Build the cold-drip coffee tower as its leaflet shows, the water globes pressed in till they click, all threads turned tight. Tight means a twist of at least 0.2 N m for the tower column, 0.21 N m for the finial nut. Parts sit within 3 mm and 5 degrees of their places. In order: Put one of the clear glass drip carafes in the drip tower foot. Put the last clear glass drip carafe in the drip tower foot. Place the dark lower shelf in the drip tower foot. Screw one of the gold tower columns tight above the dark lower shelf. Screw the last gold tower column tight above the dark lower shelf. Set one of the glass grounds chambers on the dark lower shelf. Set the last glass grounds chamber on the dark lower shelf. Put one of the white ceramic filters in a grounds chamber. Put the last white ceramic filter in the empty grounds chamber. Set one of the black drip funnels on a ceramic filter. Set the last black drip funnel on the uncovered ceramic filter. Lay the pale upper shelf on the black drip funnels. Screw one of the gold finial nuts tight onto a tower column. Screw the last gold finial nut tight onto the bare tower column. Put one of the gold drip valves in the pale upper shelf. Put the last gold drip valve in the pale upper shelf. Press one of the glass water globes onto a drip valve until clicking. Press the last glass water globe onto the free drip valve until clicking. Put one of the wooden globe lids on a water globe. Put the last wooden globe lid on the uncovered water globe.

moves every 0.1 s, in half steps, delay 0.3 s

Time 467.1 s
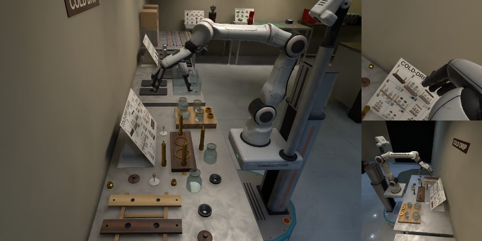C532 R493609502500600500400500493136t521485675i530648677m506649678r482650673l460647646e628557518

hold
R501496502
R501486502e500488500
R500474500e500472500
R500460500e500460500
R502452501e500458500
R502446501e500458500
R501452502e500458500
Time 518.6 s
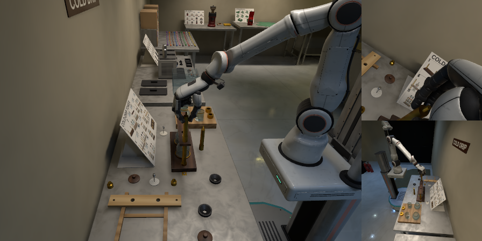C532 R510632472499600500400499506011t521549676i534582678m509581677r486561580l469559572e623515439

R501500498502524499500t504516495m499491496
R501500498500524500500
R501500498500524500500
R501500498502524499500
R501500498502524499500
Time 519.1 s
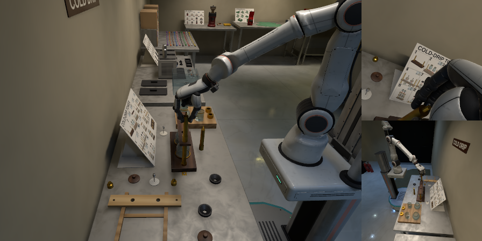C532 R510632472498600500405498530011t521549676i534582678m509581677r486561580l469559572e627515437

R501500498500526500500
R501500498500530500500
R501500498500534500500
R501500498502536499500
R501500498502536499500
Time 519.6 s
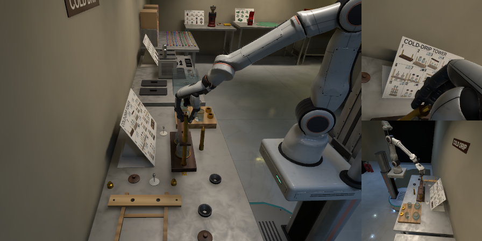C532 R510632472498600500414499551011t521549676i534582678m508581677r486561580l469559572e627515437

R499500498500536500500
R499500498499554498500
R499500498499578498500
R499500498501592498500
R499500498501598498500t504516495i497490496m500492497
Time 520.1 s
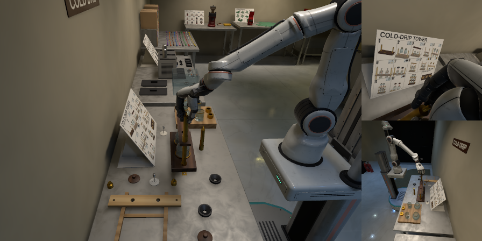C532 R510632472498600501437498578011t521549676i534582678m508581677r486561580l469559572e624515437

R498500499499600498500
R498500499499602498500
R498500501499604498500
R500500500498604499500
R500500500498604499500
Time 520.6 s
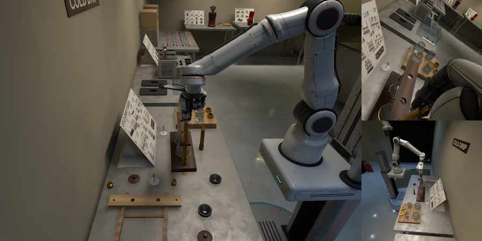C532 R510632472499600502520499598011t521549676i534582678m508581677r486561580l469559572e603519437

R500500500498604499500
R500500500498606499500
R501500502498604499500
R501500502498604501500
R502500501496604501500
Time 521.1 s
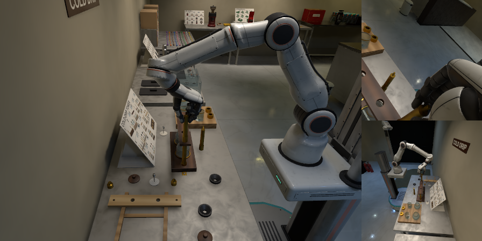C532 R509632472501600502592498539011t522549676i534582678m509580677r486561580l469559572e578531441

R502500501497606503500
R502500501497606503500
R502500501496584501500
R502500501496544501500
R502500499499512502500
